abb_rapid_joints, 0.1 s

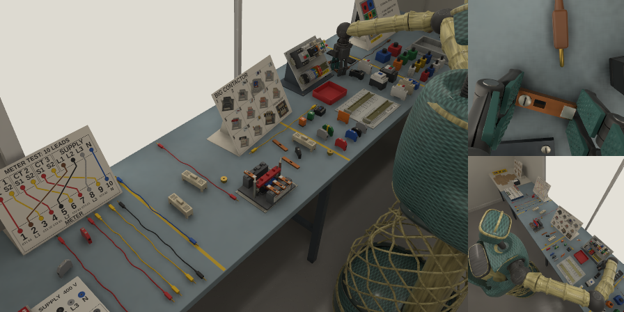R joints 104 54 53 75 -74 -68 -54, 839 -545 17, 0 0 -100, -93 36 0, 56. Torso joints 630. Base. Camera -259 1376 1298, 52 -53 -67, -71 -70 0
MoveAbsJ [104.4,53.9,52.7,74.6,-74.2,-68.2,-54.3], vmax, fine, tool0;
g_MoveTo 56.5;
Set_torso [629.8];
Set_base [0.0,0.0,0.0];

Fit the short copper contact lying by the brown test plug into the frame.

MoveAbsJ [105.7,54.1,52.4,75.1,-74.1,-69.1,-54.1], vmax, fine, tool0;
g_MoveTo 50.7;
